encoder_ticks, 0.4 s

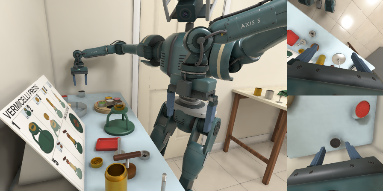R joints 82 94 -94 66 -85 80 -94, 297 -697 106, -1 1 -100, 91 -41 -1, 64. L joints -36 129 35 119 114 -69 48, 386 262 216, 0 0 -100, 0 100 0, 110. Torso joints 412. Base. Camera 769 488 417, -65 -69 -31, -74 67 4
2981,3119,983,2802,1085,2959,973,64,1638,3521,2446,3406,3351,1265,2598,110,412,0,0,2048

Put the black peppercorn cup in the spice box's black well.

2935,3100,938,2767,1135,2881,946,64,1638,3521,2446,3406,3351,1265,2598,110,412,0,0,2048
